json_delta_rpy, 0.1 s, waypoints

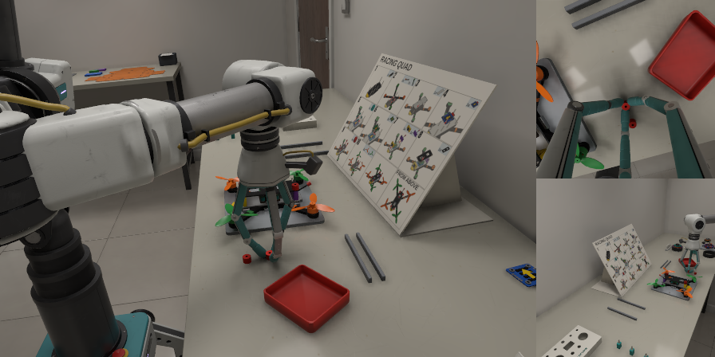R 504 -281 14, 0 1 -100, -76 -65 -1, 10, tips 0 -10 199, 10 4 199, -11 5 199. Base. Camera 468 -860 428, 7 90 -42, 99 -11 -8

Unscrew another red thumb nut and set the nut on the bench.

{"arm": {"position": {"x": 0.0, "y": -0.1, "z": -2.6}, "grip": 0.00, "thumb": {"thumb_x": 0.0, "thumb_y": 7.8, "thumb_z": -2.7}, "index": {"index_x": -11.3, "index_y": -4.5, "index_z": -4.7}, "middle": {"middle_x": 12.4, "middle_y": -6.3, "middle_z": -5.0}}, "base": {"forward": 0.0, "left": 0.2, "turn_left": 0.0}}
